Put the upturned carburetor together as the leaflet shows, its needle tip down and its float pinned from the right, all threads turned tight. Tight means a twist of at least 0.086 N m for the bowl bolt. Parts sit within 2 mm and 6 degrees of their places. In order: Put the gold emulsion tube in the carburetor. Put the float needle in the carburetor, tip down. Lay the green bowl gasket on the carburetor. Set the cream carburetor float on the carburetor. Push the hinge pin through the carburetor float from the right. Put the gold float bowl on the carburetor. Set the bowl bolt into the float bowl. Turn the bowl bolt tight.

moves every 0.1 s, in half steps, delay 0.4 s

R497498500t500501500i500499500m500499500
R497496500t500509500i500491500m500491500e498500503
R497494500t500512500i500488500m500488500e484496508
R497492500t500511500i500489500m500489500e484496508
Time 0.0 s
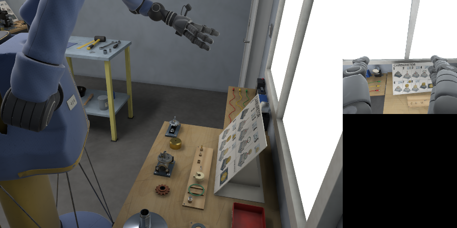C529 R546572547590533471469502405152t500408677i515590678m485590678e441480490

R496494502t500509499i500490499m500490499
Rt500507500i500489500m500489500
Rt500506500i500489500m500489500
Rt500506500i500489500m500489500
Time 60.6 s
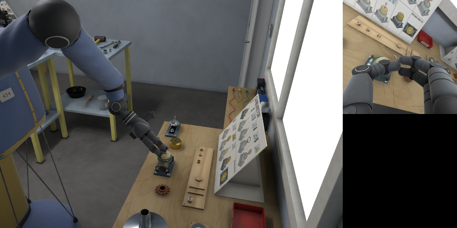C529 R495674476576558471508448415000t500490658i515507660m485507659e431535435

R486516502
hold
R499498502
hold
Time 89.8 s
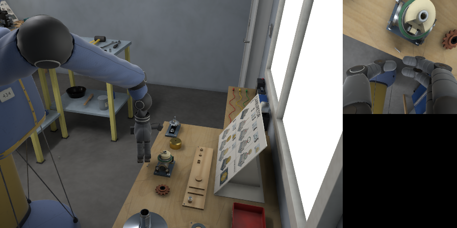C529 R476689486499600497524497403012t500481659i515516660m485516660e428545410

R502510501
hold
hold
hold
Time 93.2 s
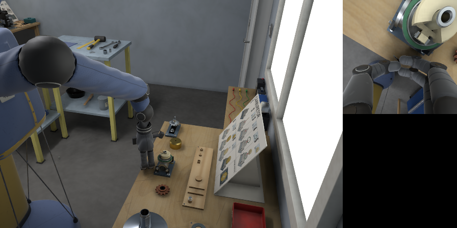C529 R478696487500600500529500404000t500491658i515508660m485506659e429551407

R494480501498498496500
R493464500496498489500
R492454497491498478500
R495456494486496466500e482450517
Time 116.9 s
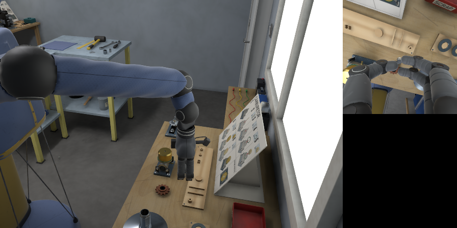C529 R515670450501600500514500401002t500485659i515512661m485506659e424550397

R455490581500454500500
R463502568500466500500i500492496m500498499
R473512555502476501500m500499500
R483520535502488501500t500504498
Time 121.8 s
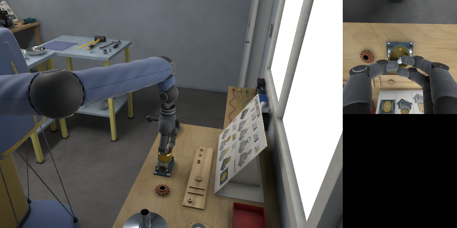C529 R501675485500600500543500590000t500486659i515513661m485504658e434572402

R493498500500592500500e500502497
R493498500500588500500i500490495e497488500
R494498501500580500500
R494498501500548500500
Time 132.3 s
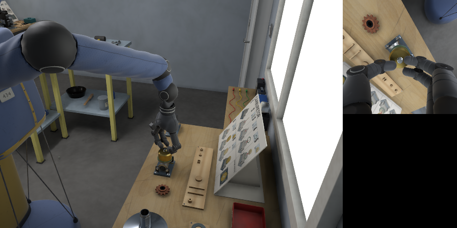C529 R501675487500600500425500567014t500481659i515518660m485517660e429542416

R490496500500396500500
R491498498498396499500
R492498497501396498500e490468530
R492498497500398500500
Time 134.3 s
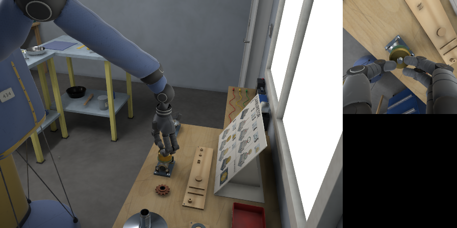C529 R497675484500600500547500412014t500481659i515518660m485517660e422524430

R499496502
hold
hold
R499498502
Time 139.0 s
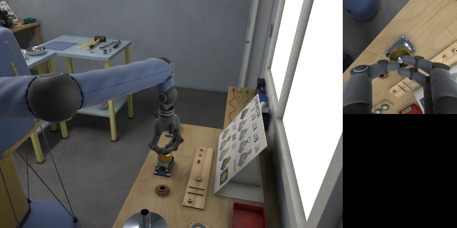C529 R500675483500600500593500536000t500487658i515514662m485506657e433570400

hold
R500496500t500503498i500494497e499490504
R500494500t500501500i500499500e498482506
Rt500499500i500501500m500501500e499488504
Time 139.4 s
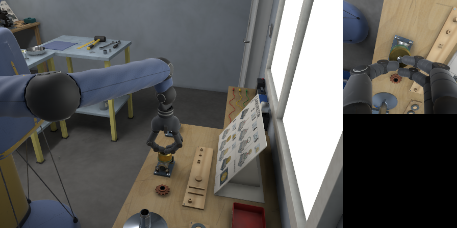C529 R499675483500600500600500502000t500487659i515513661m485506657e433570400

R499496504500492500500t500497500i500504500m500503500
R501496506500462500500t500496499i500505500m500505500e499476512
R504494505500428500500t500495500i500506500m500509501
R504492505500412500500i500503499m500509502e498472516
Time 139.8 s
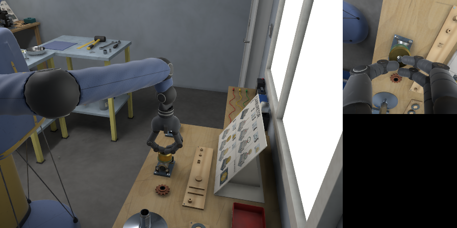C529 R500675482500600500600500502000t500486659i515513661m485506657e432567401

R504496505500408500500i500501499m500507502e499476517
R505496506500406497500m500504502
R501498508500404497500
R501498508500402500500e500474520
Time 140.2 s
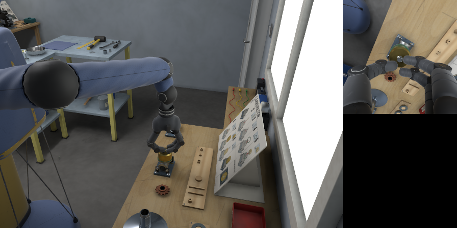C529 R500675483500600500592500538010t500482659i515518661m485512658e432561403

R501498508500406500500
R498496509498410499500m500501500
R497496508498412499500
R495498509500410500500
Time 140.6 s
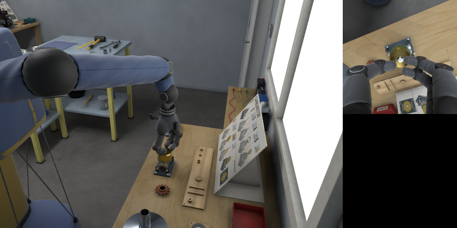C529 R501675484500600500544500590014t500481659i515518660m485517660e431555407

R495498509500404500500
R494498508500400500500
R492496507498400499500
R492498507498402499500e494472521
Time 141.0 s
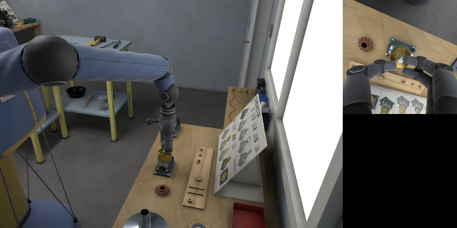C529 R501675485500600500477500597015t500481659i515518660m485518660e431550411

R491496505500400500500e493468522
R492498504500400500500e491470521
R492496501500400500500e491470521
R490498500500400500500
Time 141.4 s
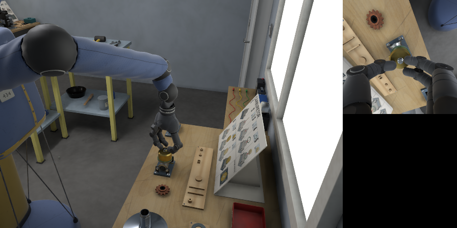C529 R500675487500600499412500547015t500481659i515518660m485518660e429544415

R492496501501400498500e490468523
R491498498501398498500
R492496497498398499500
R494498495498396499500
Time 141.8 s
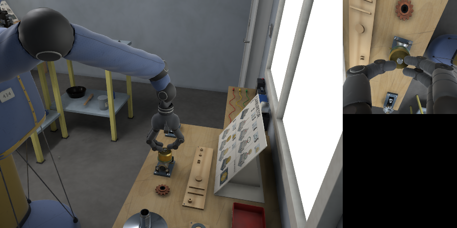C529 R499675487500600500402500482015t500481659i515518660m485518660e427536420

R496498495500396500500e490470533
R496496495500396500500
R498498496500398500500
R499500494500402500500
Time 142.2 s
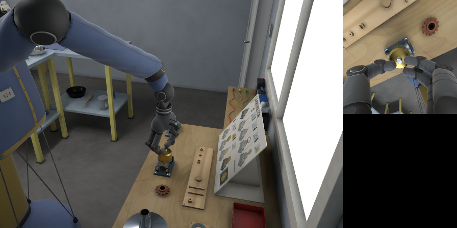C529 R497675486500600499443500418015t500481659i515518660m485518660e424528425

R501502496500408500500
R501498498501436498500
R499496502500474500500
hold
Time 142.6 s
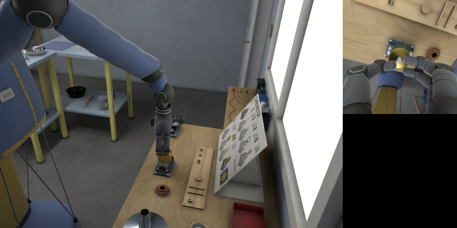C529 R497675484500600500517500401015t500481659i515518660m485518660e421521433

hold
R498500503501526498500e515538454
R496500505501546498500e525564421
R497500500500534500500e520550447
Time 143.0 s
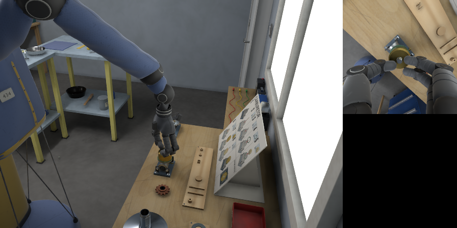C529 R498675484500600500553500415015t500481659i515518660m485518660e421519436

hold
hold
hold
hold
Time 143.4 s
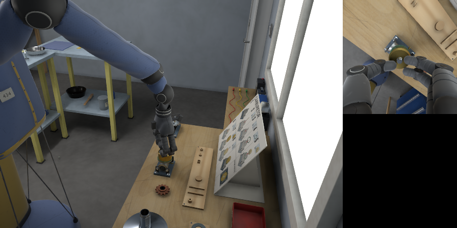C529 R497676484500600501534500406015t500481659i515518660m485518660e423527425

hold
Rt500505500i500494500m500495500
hold
Rt500505500m500495500
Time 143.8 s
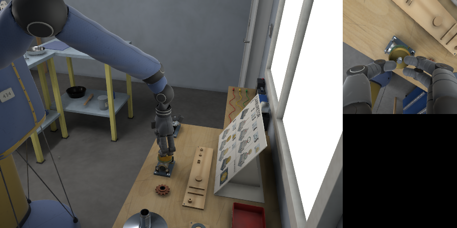C529 R497676484500600500533500405015t500481659i515518660m485518660e423527426

Rt500499500i500494500m500495500
Ri500494499m500495500
Ri500499499m500495500
Rt500501499i500498499m500500499
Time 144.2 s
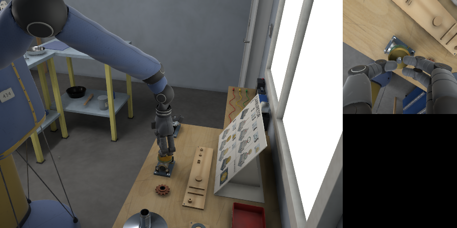C529 R497676484500600500533500405007t500484659i515514661m485514660e423527426

Rt500504498i500497498m500500499
Rt500506497i500495497m500498498
R498496503t500506497i500494497
R499496504500522500500t500503498i500495498m500499500e510526480
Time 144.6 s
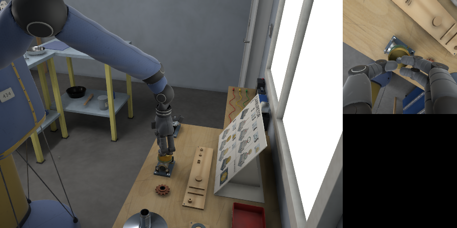C529 R497676484500600500533500405004t500484659i515512661m485510659e423527425

R498496506500564500500i500496498
R498498509500592500500i500495497
R500498510500600500500t500504498i500495497
R501498508500600500500t500504498i500494497m500499500
R502498507500600500500t500505497i500493496m500499499e515540481
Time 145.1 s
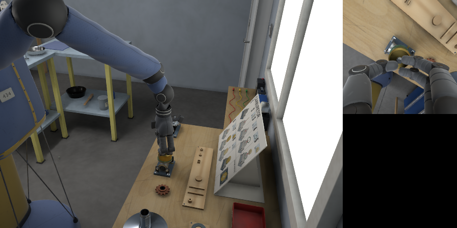C529 R497676484500600500520500402003t500485659i515512661m485508658e424531422

R502498507500602500500t500506497i500492496m500498499
R504498505500602500500
R505498506502600501500t500507497i500491496m500498499e515540487
R505498504502600501500
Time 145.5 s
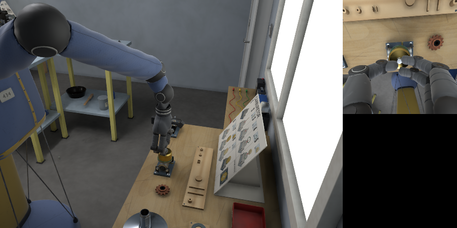C529 R497676486501600500448500415003t500485658i515512661m485508659e427539416

R506498502500600500500
R507498500499600502500
R506498499500600500500e511536489
R506498499500600500500
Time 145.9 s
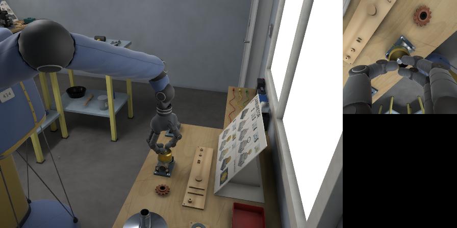C529 R499676487500600500403501475001t500485659i515512661m485506658e429547412

R505498496500600500500
R504498495500600500500e509536489
R504500495500600500500
R502498494500600500500e505532486
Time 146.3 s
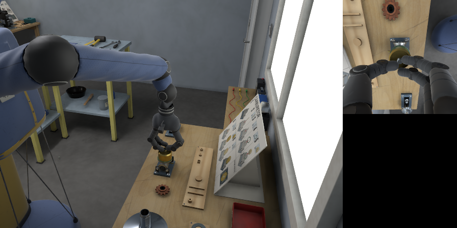C529 R500675487501600500413501549001t500486659i515513662m485505657e432554409

R502498494500598500500
R500500493500596500500
R499500494500594500500e503528487
R498498493500596500500
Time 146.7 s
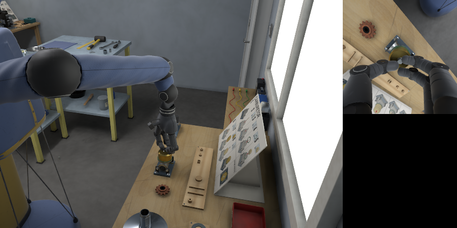C529 R501676486500600500471500596001t500486659i515513662m485505657e433561406

R498498493500598500500
R496498495500598500500e501528488
R494500495500594500500
R492498497500590500500t500505497i500489494e502522491
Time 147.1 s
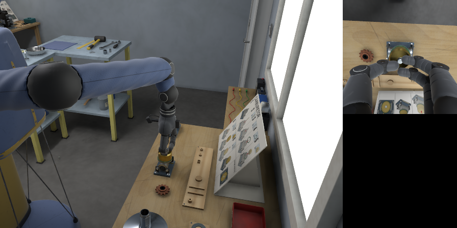C529 R501676484500600500542500591000t500486659i515513662m485505657e433567403

R494498498500586500500e500502497
R494498498500568500500
R496498499500534500500
hold
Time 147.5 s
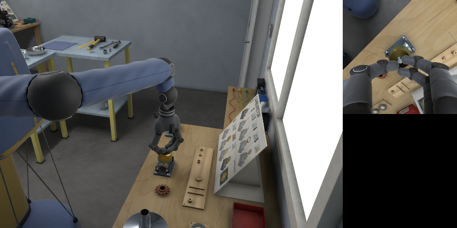C529 R500676483500600500595500531000t500486659i515513662m485505657e433572400

hold
R499496502t500504497i500492495e501490506
R499494502t500502499i500497498e500482507
Rt500499500i500501500m500501500e499488504
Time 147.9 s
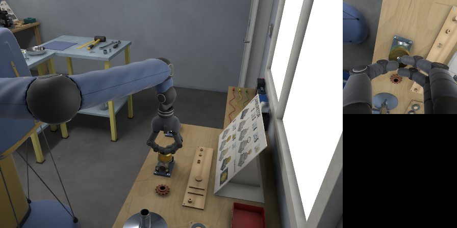C529 R499676483500600500600500500001t500486659i515512662m485505657e433572399

R499494502500494500500t500498500i500502500m500502500
R500494503500464500500t500496500i500504500m500504500e499476512
R502494504500430500500t500495500i500505500m500505500
R504494505498416499500i500505499m500509501e499472517
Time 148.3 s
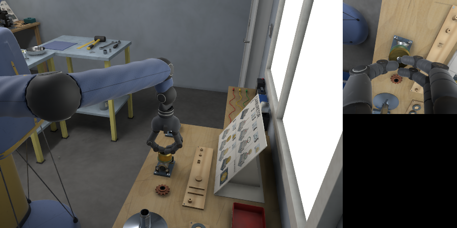C529 R500675483500600500600500500001t500486659i515512662m485505657e433569400

R504498505498410499500m500508502
R502498507500406500500i500501499m500507502
R502496507500404500500e499478514
R501496508500402500500m500502501
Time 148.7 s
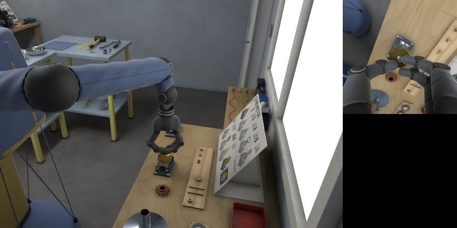C529 R500675483500600500594500535009t500481659i515516662m485510657e432563403

R500496510498400499500e499470522
R500498510500400497500e499472522
R498498509500402500500e498476519
R497498508500408500500e500490510
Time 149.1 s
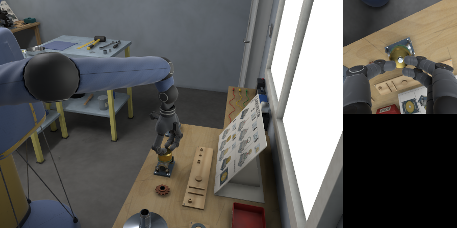C529 R501675484500600500539500592015t500480659i515518661m485517659e432558406

R495498506500414500500e501494508
R494498505500412500500e499486512
R494496508498406499500e497476518
R494496508500402497500e495472519
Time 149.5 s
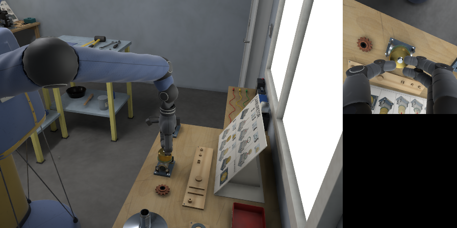C529 R501675485500600500475500597015t500480659i515518661m485518660e431552410

R491498505500402500500e494472518
R490496503500402500500e493470520
R492498501500400500500e493470520
R492496501500400500500
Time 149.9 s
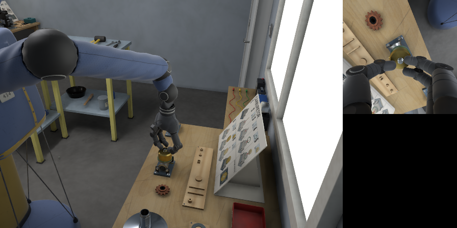C529 R500675487500600500413500550015t500480659i515518661m485518660e430546413

R492498501498400499500
R493498500500400497500e490468525
R494498498500400500500
R495496496500400500500
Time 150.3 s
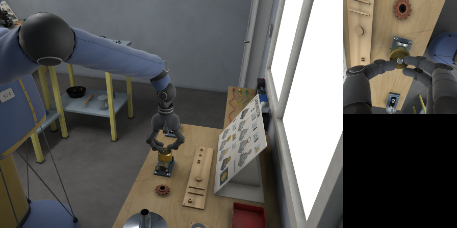C529 R499675487500600500401500487015t500480659i515518661m485518660e428538418

R495496496500402500500
R496496495500402500500e490470530
R496498495500400500500
R498498496500400500500
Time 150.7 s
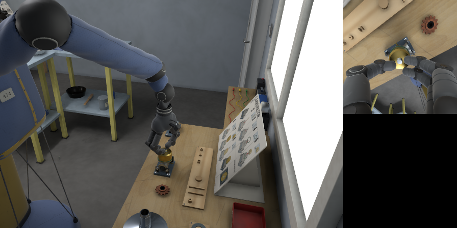C529 R498675486500600500438500422015t500480659i515518661m485518660e425531423

R501500496500398500500
R501500498501424498500
R500500500501466498500
hold
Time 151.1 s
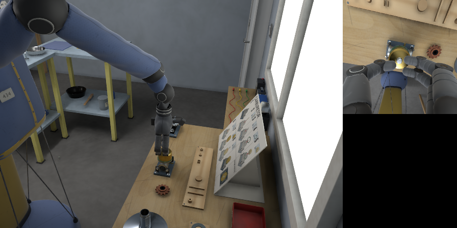C529 R497675484500600500518500402015t500480659i515518661m485518660e422524431

hold
hold
R498496503
hold
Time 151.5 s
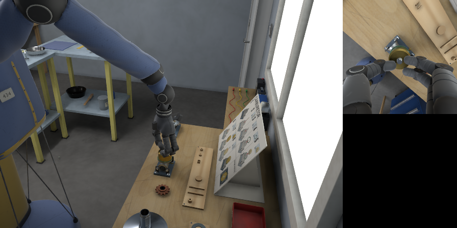C529 R498676484500600500551500414015t500480659i515518661m485518660e421521433

R498496503
R498496503
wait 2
R498498503500502500500
R498498503500524500500e514530468
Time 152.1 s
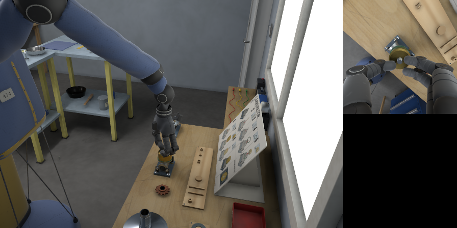C529 R498676484500600500550500413015t500480659i515518661m485518660e421521433

R498498503500542500500e522556439
R497498500500532500500e518550451
hold
hold
hold
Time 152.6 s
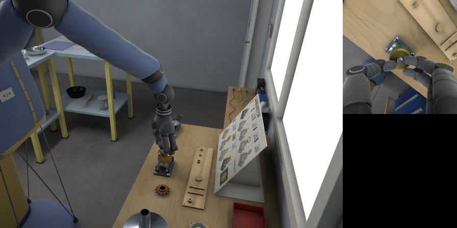C529 R497676484500600500536500407015t500480659i515518661m485518660e423526427

Rt500505499i500495499m500496500
Rt500506499i500494499m500495500
Rt500505500
Rt500504500i500495500m500495500
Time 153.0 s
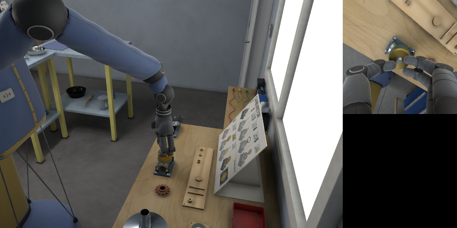C529 R497676484500600500531500405015t500480659i515518661m485518660e424528424

Rt500498500i500495500m500495500
Ri500501500m500495500
Rt500500499i500499499m500499500
Rt500507497i500495497m500497498
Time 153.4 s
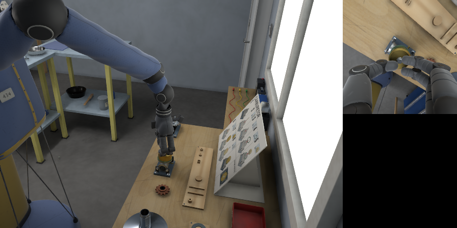C529 R497676484500600500531500405005t500485659i515513660m485513660e424528424

Rt500513493i500490495m500493495
Rt500515492i500488494m500491494
R498498503500508500500t500511494i500490495m500496498e509516492
R498498503500544500500t500508496i500491496m500501501e515534474
R498498506500582500500t500508495i500489495m500502502
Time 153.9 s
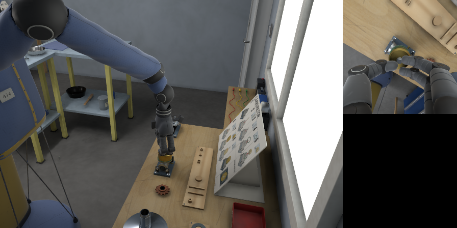C529 R497676484500600500531500405003t500485658i515513660m485508659e424528424

R500500507500598500500
R500498507500602500500t500510494i500488494m500499500
R501498506500602500500t500512492i500487492m500497498
R502500507500602500500t500514490i500485491m500496497e515540484
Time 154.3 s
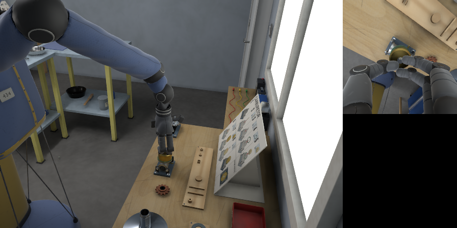C529 R497675485500600500509500400000t500486659i515513661m485503656e425533420

R504498505502604501500t500516489i500484490m500495497
R504498505502602501500
R503498502500602500500t500517489i500482490m500496498e513540487
R503498502499602502500t500517489
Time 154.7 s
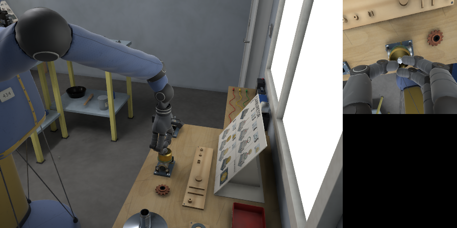C529 R498675486501600500437500423000t500486659i515513661m485502656e428541415

R504498501500602500500
R503500500500602500500e511538486
R502500497502602501500
R501500498500598500500
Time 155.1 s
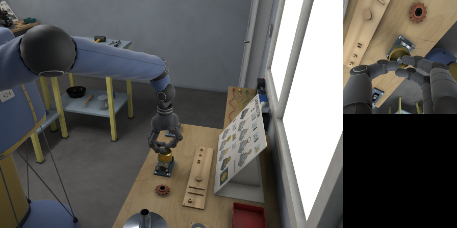C529 R499675487501600500401501489000t500486659i515513661m485500655e430549411

R500500497500596500500e507532490
R500500497500596500500
R500498497500596500500
R498498496500598500500e505534486
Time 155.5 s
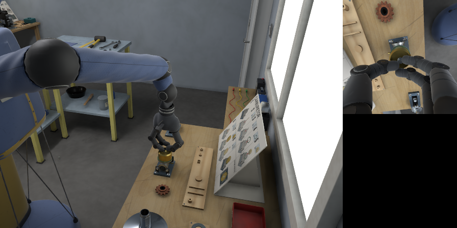C529 R501675487500600500421500562000t500487659i515514662m485500655e432557408

R498500496500596500500
R498500499500564500500i500480489m500496498
R499498502500524500500
hold
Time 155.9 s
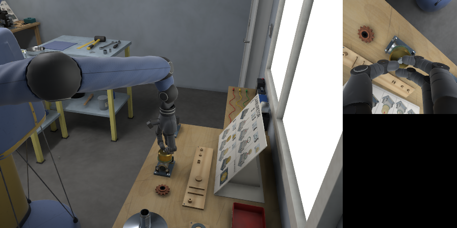C529 R501675485500600500483500599000t500487659i515514662m485500655e433563405

hold
R497500500500542500500e502512497
R497500498500584500500
R495500496500596500500
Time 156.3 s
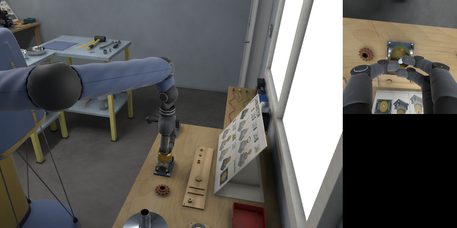C529 R501675485500600500521500598000t500487659i515514662m485500655e433566404

R495500496500592500500e503524492
R496498499500560500500
R498498503500524500500t500517489i500478487m500495498
hold
